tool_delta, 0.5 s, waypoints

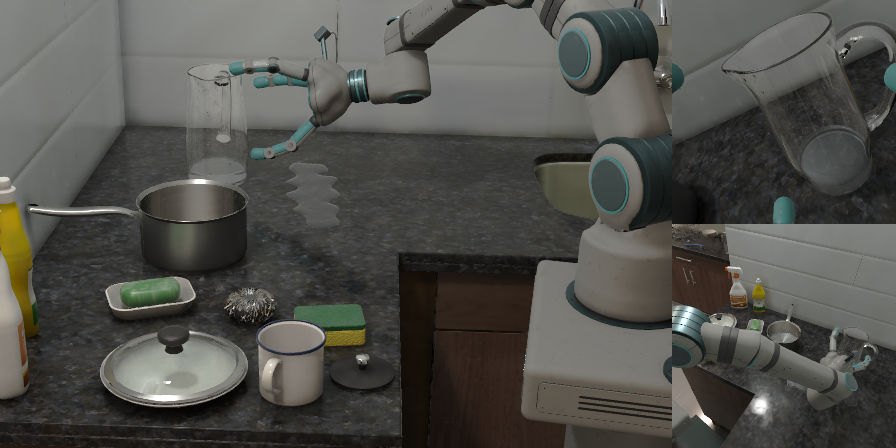R -139 600 1955, -97 20 11, 23 80 56, 170, tips 0 -95 179, 82 48 179, -81 47 179. Camera 763, 1 39 92, 100 -2 0

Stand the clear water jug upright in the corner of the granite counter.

R513483471500499500501t500500500i499500500m500501500
